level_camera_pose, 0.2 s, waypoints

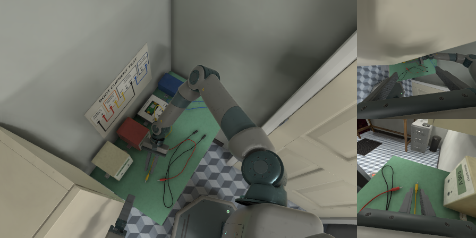R -119 1266 236, -24 72 -65, -94 0 35, 22. L -153 831 9, 8 76 64, 37 -62 69, 128. Base. Camera 1311, 2 92 38, 100 -3 0
R470816309476572435406500535022 L462708252508576564537438569128 B500500500

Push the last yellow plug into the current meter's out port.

R468821303476572435406500535022
